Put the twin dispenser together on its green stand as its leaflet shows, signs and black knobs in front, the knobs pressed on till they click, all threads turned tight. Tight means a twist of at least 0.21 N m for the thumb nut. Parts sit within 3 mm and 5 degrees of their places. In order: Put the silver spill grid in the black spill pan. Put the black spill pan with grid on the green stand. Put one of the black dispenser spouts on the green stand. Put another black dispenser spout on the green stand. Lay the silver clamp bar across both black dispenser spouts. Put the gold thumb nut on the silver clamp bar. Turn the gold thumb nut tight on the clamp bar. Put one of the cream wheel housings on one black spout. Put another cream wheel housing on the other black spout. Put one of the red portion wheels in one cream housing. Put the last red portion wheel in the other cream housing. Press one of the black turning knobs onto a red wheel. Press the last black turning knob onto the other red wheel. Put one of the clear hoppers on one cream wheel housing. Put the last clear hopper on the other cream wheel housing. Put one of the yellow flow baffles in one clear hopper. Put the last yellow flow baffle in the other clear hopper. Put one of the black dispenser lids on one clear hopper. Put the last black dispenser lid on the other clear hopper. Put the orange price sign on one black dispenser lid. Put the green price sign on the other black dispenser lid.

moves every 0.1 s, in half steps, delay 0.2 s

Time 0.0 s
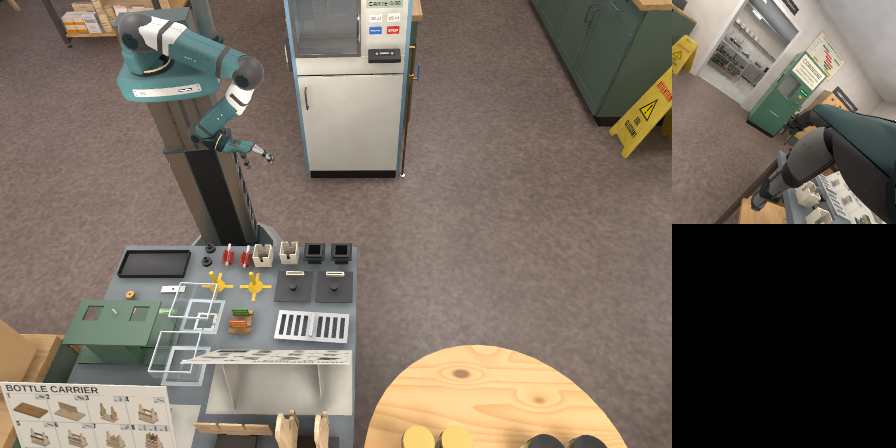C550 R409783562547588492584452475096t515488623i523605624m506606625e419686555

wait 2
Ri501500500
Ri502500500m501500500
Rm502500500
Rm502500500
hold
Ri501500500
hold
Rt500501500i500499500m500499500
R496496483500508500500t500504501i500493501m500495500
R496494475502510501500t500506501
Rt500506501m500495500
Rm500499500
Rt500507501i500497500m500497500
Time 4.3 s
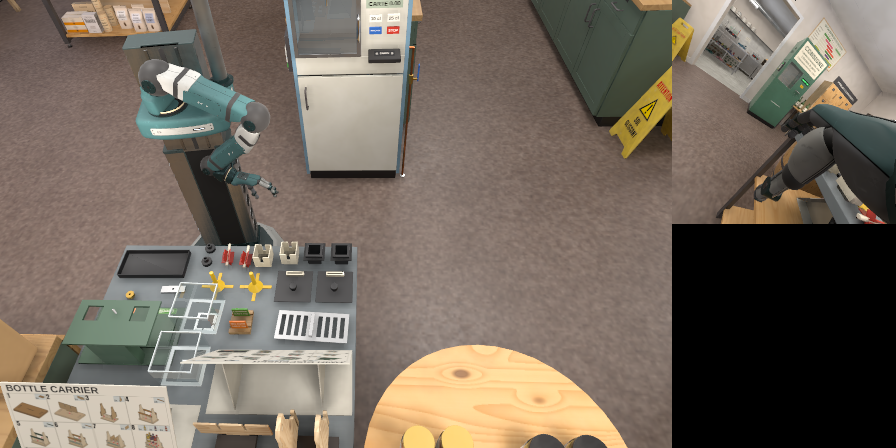C550 R409823558546588490583453470088t515495625i524599625m506598625e418724551

R500546500e500548500
R500548500e500548500
R498546499e500546500
R498544499e500544500
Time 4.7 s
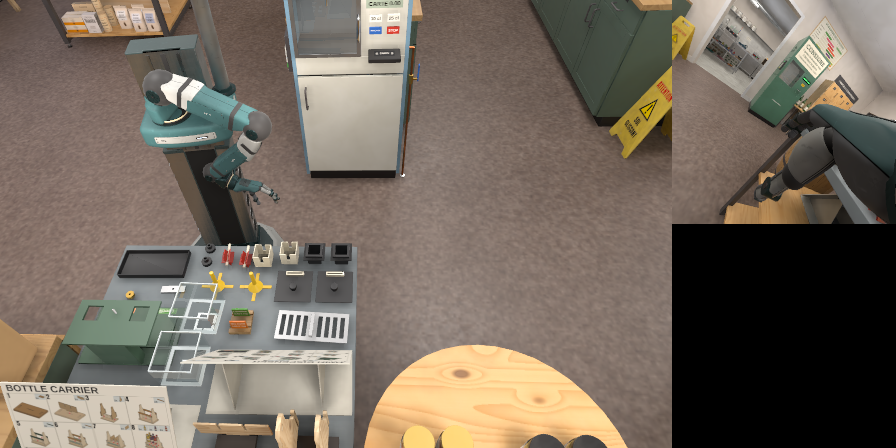C550 R409832558546588490583453470088t515495625i524599625m506598625e418733551

R500544500e500544500
R500542500e502542501
R500534500e503536500
R500524500e503526500
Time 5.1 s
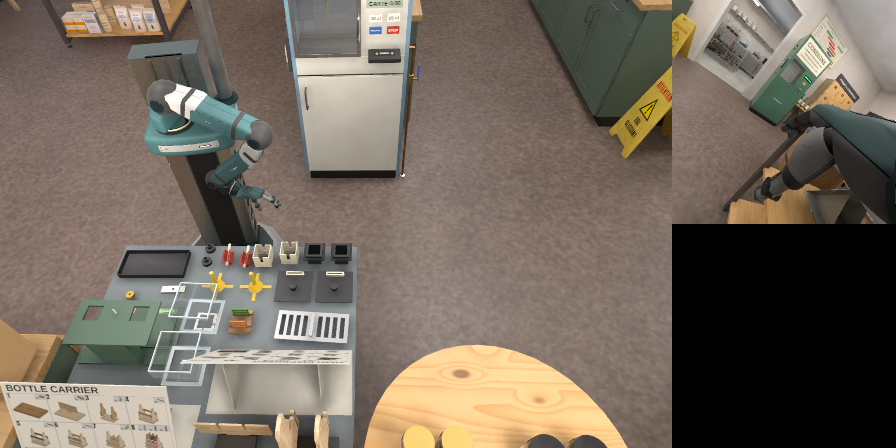C550 R409841558546588490583453470088t515495625i524599625m506598625e418742551

R500514500
hold
hold
hold
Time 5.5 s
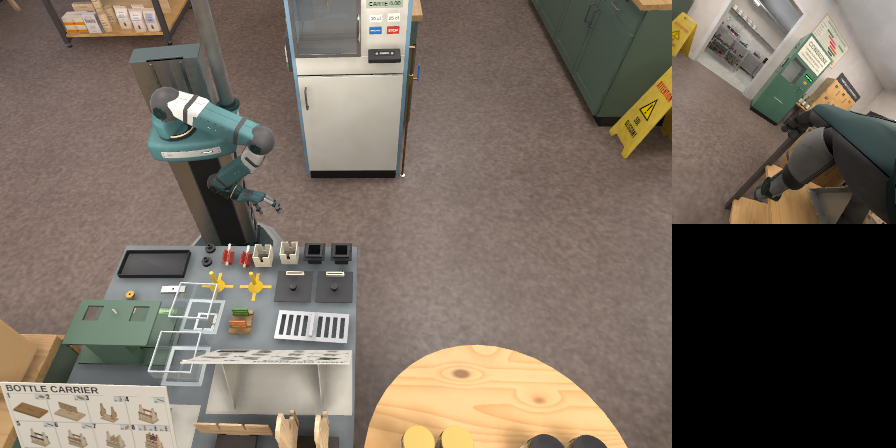C550 R409845558546588490583453470088t515495625i524599625m506598625e418748551

hold
B500500501
B500500505
B500500512
B500500521
B500500529
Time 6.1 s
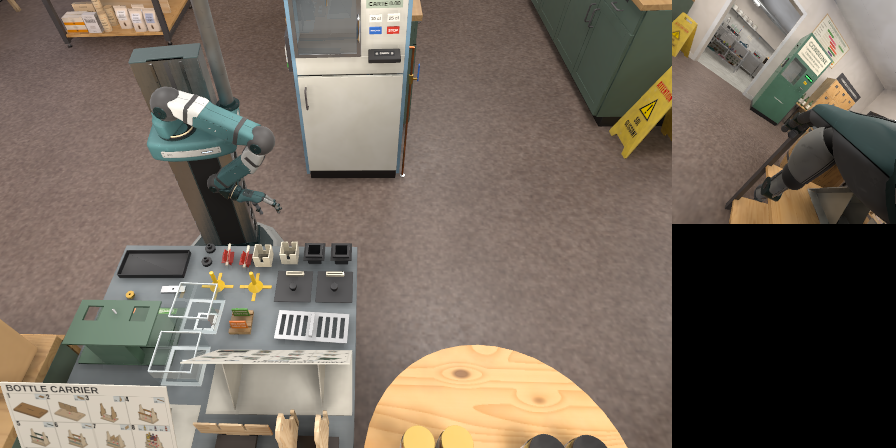C550 R409845559546588490583453471088t515495625i524599625m506598625e418748551

B500500536
R499500502 B499500543
B499500549
B500500556
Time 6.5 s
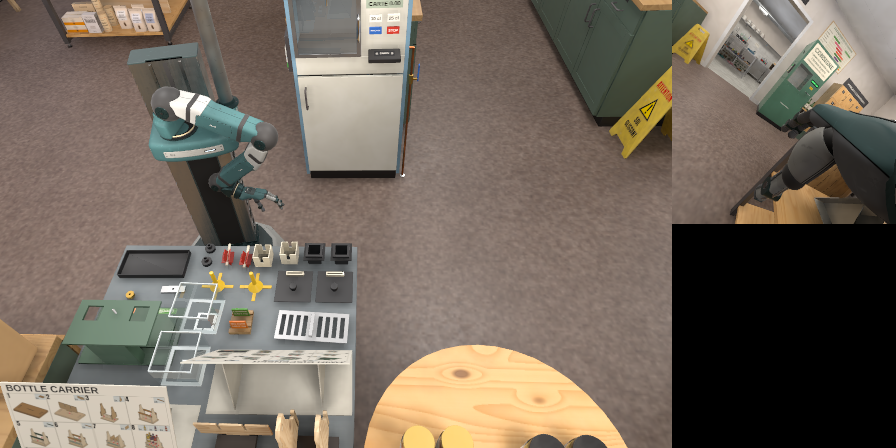C550 R411845564547588494585453477088t515495625i524599625m506598625e421748558

B500500561
B499500567
B499500572
B500500577
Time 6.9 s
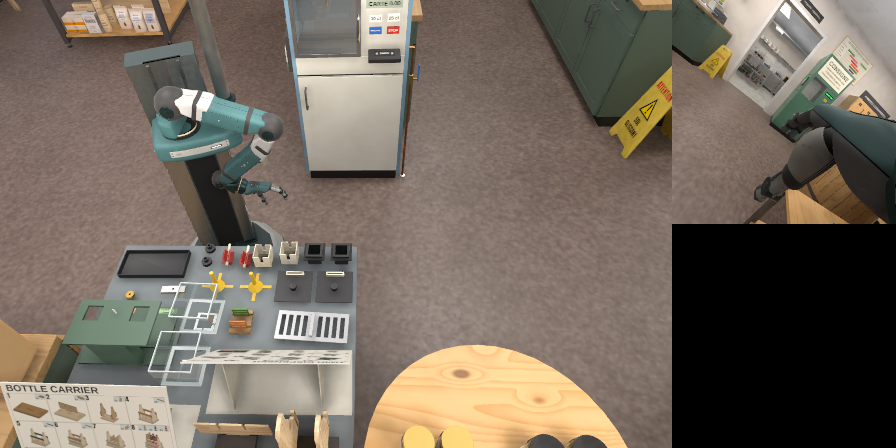C550 R414845576547588501588453491088t515495625i524599625m506598625e425748571

R500500500 B500500580
B499500582
B499500585
B499500587
